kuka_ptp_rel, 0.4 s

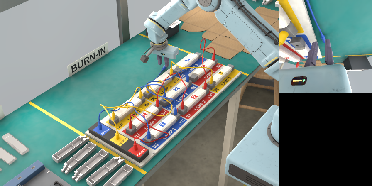R joints 6 55 -1 80 -26 51 70, 671 -102 841, 2 -17 -99, 99 16 -1, 20. Torso joints 518. Base. Camera -181 1002 1750, 53 -59 -61, -77 -64 -4

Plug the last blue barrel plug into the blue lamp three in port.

PTP_REL {A1 0.81, A2 1.15, A3 0.22, A4 -0.22, A5 -0.10, A6 -1.54, A7 -1.07}
